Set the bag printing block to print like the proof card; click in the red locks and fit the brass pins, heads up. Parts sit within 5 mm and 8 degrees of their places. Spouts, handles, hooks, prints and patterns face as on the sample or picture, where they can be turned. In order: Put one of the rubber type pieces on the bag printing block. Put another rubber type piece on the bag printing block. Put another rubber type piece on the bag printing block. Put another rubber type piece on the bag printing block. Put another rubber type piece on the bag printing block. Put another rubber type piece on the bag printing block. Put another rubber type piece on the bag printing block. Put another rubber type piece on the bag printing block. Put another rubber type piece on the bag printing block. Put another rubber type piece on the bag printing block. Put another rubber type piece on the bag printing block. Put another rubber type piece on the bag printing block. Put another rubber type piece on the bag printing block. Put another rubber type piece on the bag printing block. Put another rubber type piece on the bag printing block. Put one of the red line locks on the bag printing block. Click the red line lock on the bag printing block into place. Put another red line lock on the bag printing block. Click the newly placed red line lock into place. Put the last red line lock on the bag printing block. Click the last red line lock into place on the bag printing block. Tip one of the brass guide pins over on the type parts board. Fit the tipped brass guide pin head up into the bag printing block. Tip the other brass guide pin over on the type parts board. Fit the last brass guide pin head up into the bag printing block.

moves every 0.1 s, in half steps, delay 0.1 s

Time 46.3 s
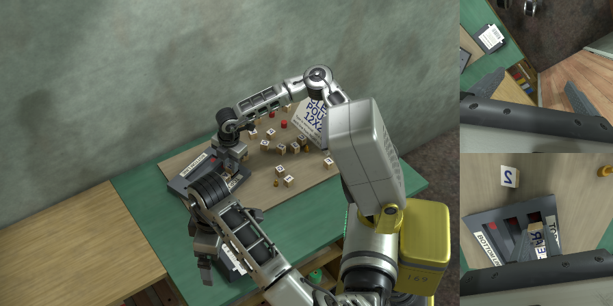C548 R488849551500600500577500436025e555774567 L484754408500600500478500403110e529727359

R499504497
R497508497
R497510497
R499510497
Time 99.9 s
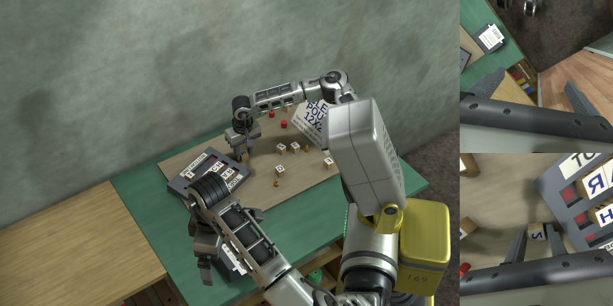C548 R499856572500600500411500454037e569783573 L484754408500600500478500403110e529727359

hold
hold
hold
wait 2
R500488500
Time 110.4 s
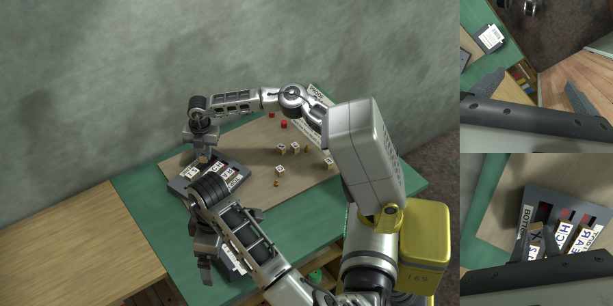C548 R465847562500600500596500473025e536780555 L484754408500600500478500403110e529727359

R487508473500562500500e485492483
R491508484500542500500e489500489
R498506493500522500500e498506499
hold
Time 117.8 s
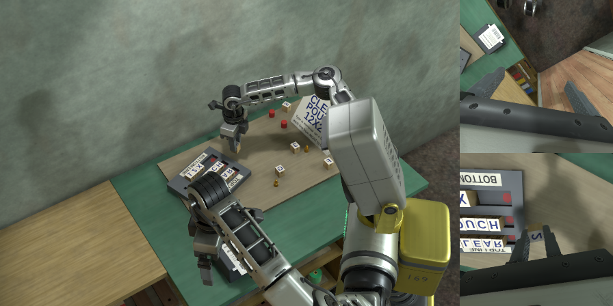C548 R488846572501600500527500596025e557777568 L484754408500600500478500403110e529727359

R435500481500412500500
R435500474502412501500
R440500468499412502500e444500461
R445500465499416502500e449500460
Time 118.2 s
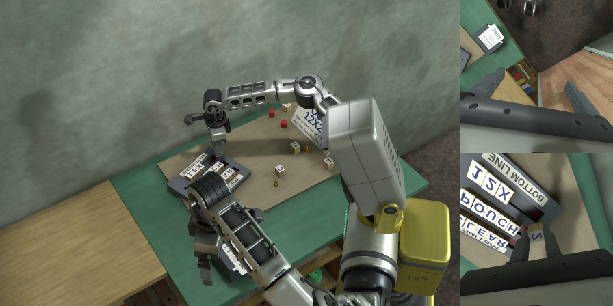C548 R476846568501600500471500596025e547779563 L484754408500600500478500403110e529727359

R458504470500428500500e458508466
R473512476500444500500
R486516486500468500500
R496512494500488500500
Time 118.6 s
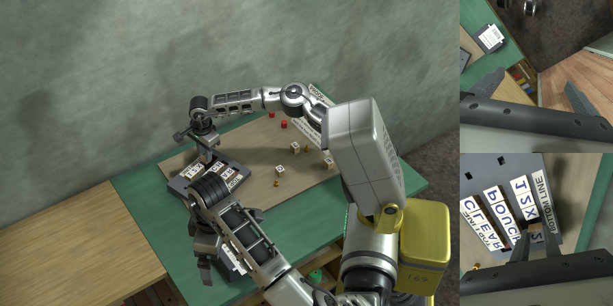C548 R466847561500600500424500565025e537781555 L484754408500600500478500403110e529727359

R500506500
hold
hold
R500500500
hold
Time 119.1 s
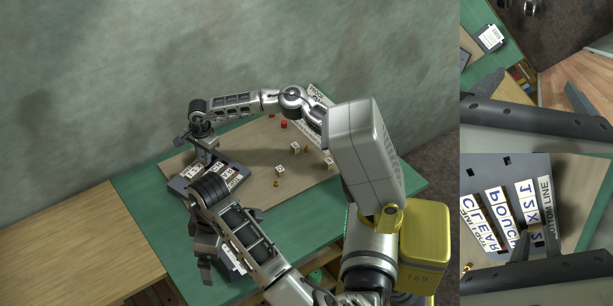C548 R466849561501600500423501564025e537781555 L484754408500600500478500403110e529727359

R499504497
R500508496499500502500
R499510497
R500510500
R499512497
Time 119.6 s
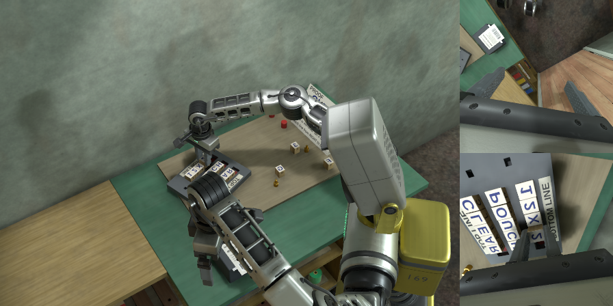C548 R466850560500600500423500564025e537782555 L484754408500600500478500403110e529727359

R499512497
R498512499
R498510499
R498506499
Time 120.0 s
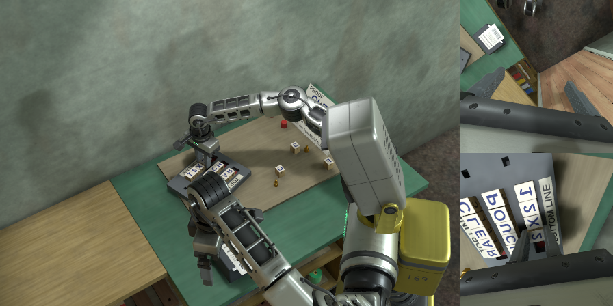C548 R466853560500600499423500564025e536783555 L484754408500600500478500403110e529727359

hold
hold
R501500498500500500510
R501500498500500500506
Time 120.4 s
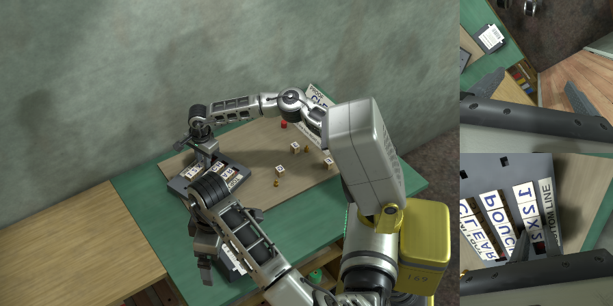C548 R465853560500600499423500564025e536783555 L484754408500600500478500403110e529727359

hold
hold
hold
hold
R499488502
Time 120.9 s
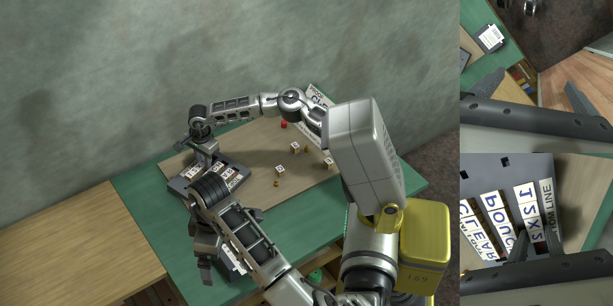C548 R466853560500600499423500564031e536783555 L484754408500600500478500403110e529727359

R501474503
R502462501
R507460505500500500506
R520472521
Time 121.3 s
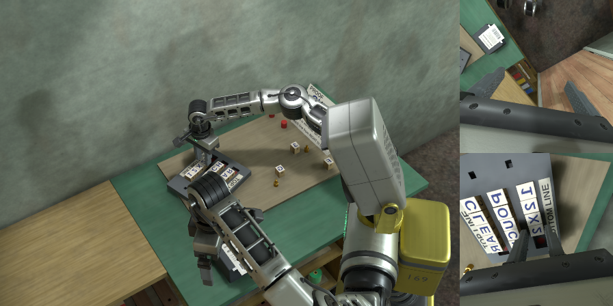C548 R466847560500600499423500564031e537781555 L484754408500600500478500403110e529727359

R538488539
R562498561
R579500577
R587502584
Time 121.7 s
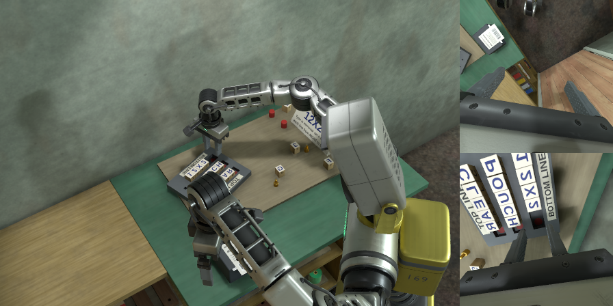C548 R478845572500600500423500564037e549779565 L484754408500600500478500403110e529727359

R588500587
R588500587501498498500
R588500587
R588500587
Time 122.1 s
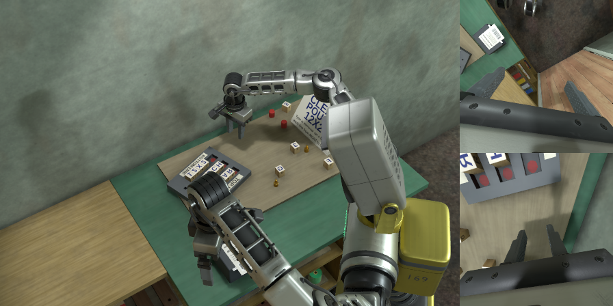C548 R497845591500600500422500563037e566780572 L484754408500600500478500403110e529727359

R587500586
R587500586
R588500587
R588504587
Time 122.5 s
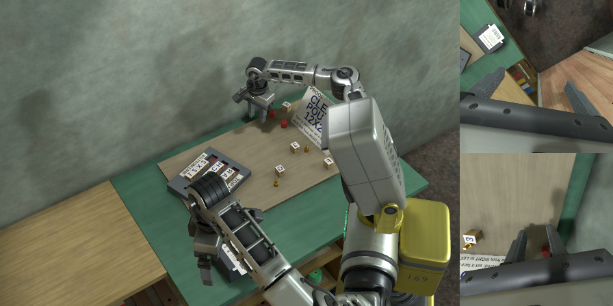C548 R516845609500600500422500563037e579782575 L484754408500600500478500403110e529727359

R587510586
R582518582
R575524572
R554522554
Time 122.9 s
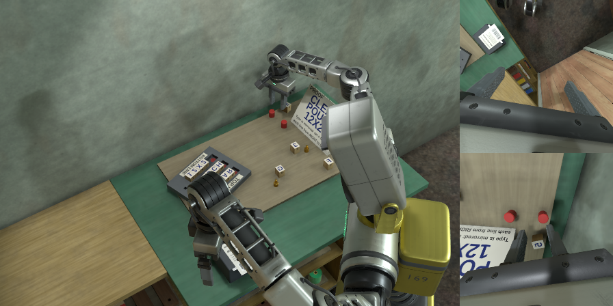C548 R532848625500600500423500563037e584783575 L484754408500600500478500403110e529727359

R534516535
R513506516
R503502503
R500500500
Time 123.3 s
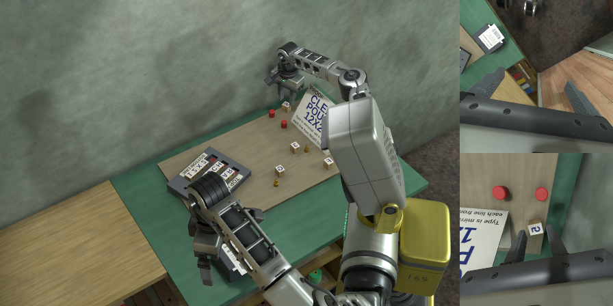C548 R538850631500600500422500563037e583785575 L484754408500600500478500403110e529727359

hold
R500502500
R499516497
R501528498e497500501
R501528498
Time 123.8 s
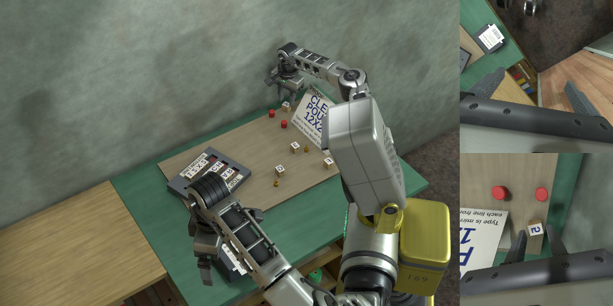C548 R538852631500600500422500563037e583785575 L484754408500600500478500403110e529727359

R500520500
hold
hold
R500500500
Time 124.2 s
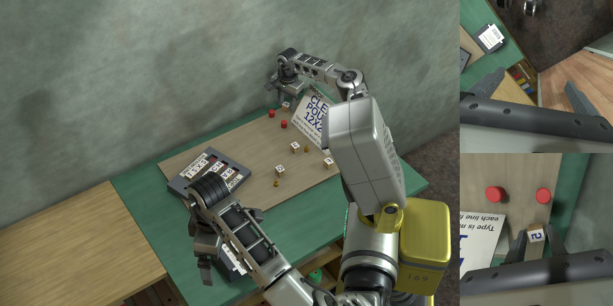C548 R538856631500600500422500563037e582785575 L484754408500600500478500403110e529727359

R500500500500500500463
hold
hold
hold
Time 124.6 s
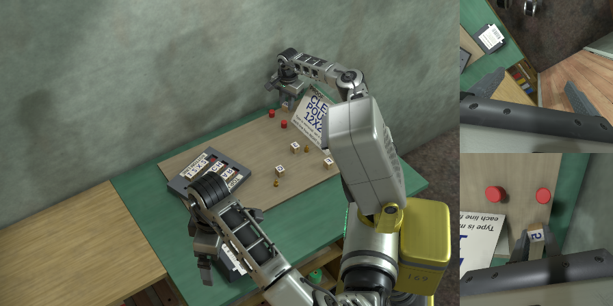C548 R538856631500600500422500563025e582785575 L484754408500600500478500403110e529727359

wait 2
R500486500
R498470499
R497456497
R491452490
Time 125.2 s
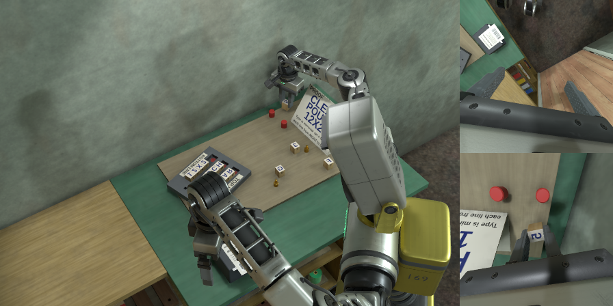C548 R538852630500600500422500563025e583785575 L484754408500600500478500403110e529727359

R472468472
R450486452
R430496432
R415498417
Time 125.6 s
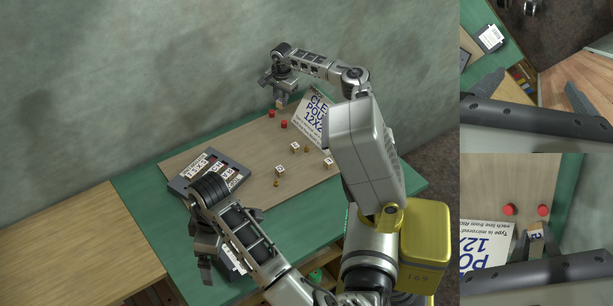C548 R528846621500600500423500563025e584782576 L484754408500600500478500403110e529727359

R407500409
R407502409e454488492
R407502409499500502500e448484490
R406500411
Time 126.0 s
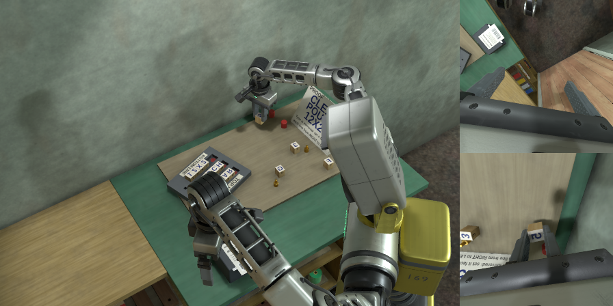C548 R511846604500600500423500563025e577781575 L484754408500600500478500403110e529727359

R406500411
R406500411
R406500411
R408500412
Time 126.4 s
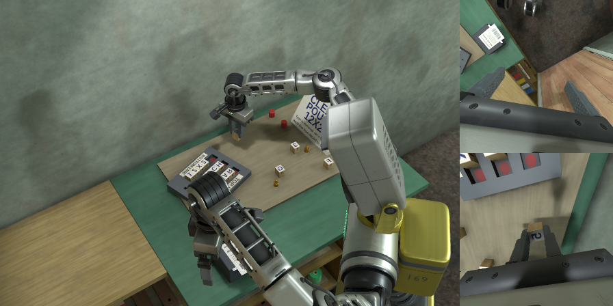C548 R491846585500600500423500563025e563779571 L484754408500600500478500403110e529727359

R411500415
R420500425
R442504445
R466510467
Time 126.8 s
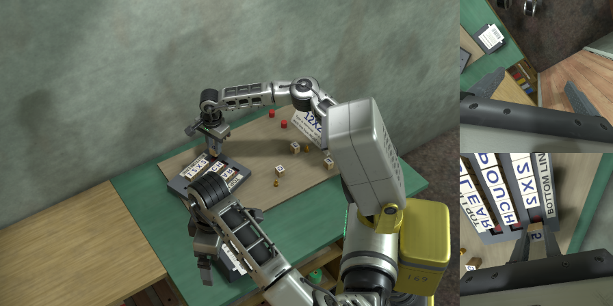C548 R472847567500600500422500563025e543780560 L484754408500600500478500403110e529727359

R484510485
R495510496
R499508502
hold
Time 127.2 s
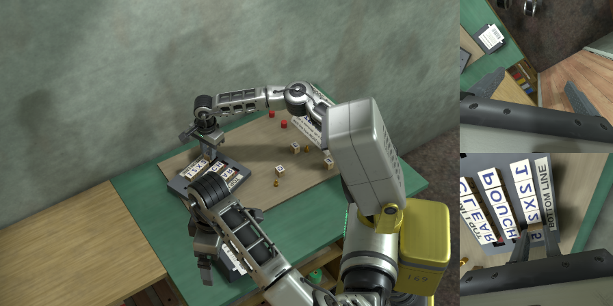C548 R470849565500600500423500563025e541781559 L484754408500600500478500403110e529727359

R500500500
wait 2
R501502498
R499506497
R499510497
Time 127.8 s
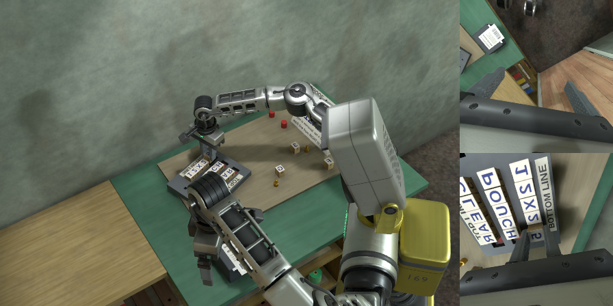C548 R470849565500600500422500563025e541781559 L484754408500600500478500403110e529727359

R499510497
R499510497
R499512497
R498512499
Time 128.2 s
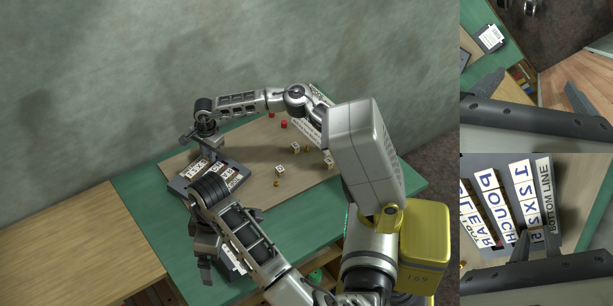C548 R470851565500600500423500563025e540782558 L484754408500600500478500403110e529727359

R498512499
hold
hold
R500500500
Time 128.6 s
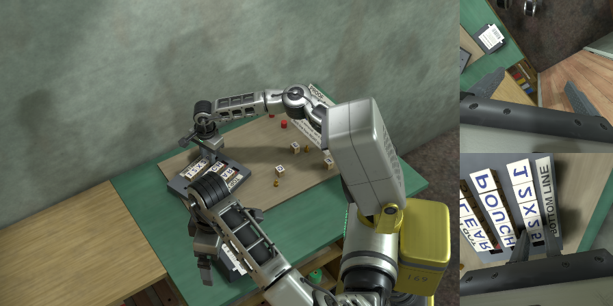C548 R469853564500600500422500563025e540783558 L484754408500600500478500403110e529727359

hold
R500500500500500500510
R500500500500500500506
hold
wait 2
